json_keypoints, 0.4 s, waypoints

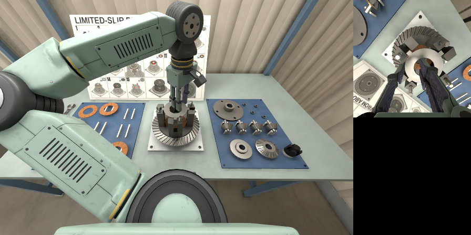R 573 -15 146, 0 0 -100, -71 71 0, 35. Base. Head 0 50. Camera 233 0 459, 64 0 -77, 0 -100 0
{"arm": {"points": [572.7, -15.5, 266.3, 591.9, -34.8, 146.3, 553.3, 3.8, 146.3]}, "base": [0.0, 0.0, 0.000], "head": [0.001, 0.873]}

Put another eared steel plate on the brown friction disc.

{"arm": {"points": [572.6, -15.5, 216.3, 589.6, -32.8, 96.3, 555.6, 1.9, 96.3]}, "base": [-0.2, 0.3, 0.000], "head": [-0.004, 0.871]}
